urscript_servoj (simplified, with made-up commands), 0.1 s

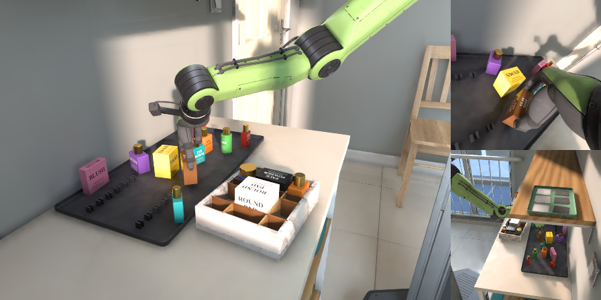R joints 20 39 60 -97 106, 399 -589 849, -1 -2 -100, -58 -81 2, 62, tips 15 7 125, 24 85 125, 6 85 126, -10 40 61. Torso joints 776. Base. Camera 866 -40 1189, -67 -62 -41, -67 74 -1
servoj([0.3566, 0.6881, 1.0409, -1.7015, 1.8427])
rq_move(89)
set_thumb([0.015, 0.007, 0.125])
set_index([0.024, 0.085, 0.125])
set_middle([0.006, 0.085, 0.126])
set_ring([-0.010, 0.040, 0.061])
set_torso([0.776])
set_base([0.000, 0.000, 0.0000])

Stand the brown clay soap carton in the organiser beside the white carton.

servoj([0.3576, 0.7032, 1.0939, -1.7619, 1.8298])
rq_move(129)
set_thumb([0.016, 0.019, 0.124])
set_index([0.024, 0.078, 0.125])
set_middle([0.006, 0.079, 0.125])
set_ring([-0.010, 0.041, 0.059])
set_base([0.000, 0.000, 0.0002])
